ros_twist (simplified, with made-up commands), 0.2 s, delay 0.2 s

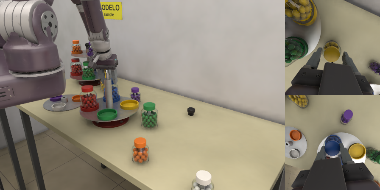R 399 109 151, 22 19 -96, 66 -75 0, 46. L 502 367 93, 20 8 -98, 38 -92 0, 69. Base. Camera -46 -817 493, 52 77 -38, 83 -56 -2

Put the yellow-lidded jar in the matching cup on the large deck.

right_twist: {linear: {x: 0.002, y: -0.003, z: 0.002}, angular: {x: 0.03, y: 0.02, z: -0.02}}
right_gripper: {position: 0.069}
left_twist: {linear: {x: -0.003, y: 0.000, z: 0.004}, angular: {x: -0.01, y: 0.01, z: 0.00}}
left_gripper: {position: 0.036}
cmd_vel: {linear: {x: 0.000, y: 0.000}, angular: {z: 0.00}}
